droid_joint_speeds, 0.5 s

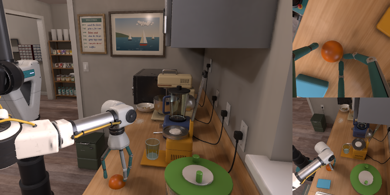R joints 72 45 -79 96 -107 86 -126, 535 -165 35, 9 0 -100, 99 -8 9, 57, tips 0 -78 199, 12 7 200, -12 7 200. Torso joints 458. Camera 689 -831 571, -9 96 -27, 100 9 0

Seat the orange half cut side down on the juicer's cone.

[-0.06, 0.14, -0.02, 0.38, -0.06, 0.01, 0.25, 0.67, 0.000, 0.000, 0.000, 0.000, 0.000, 0.000, 0.000, 0.000, 0.000, 0.000]
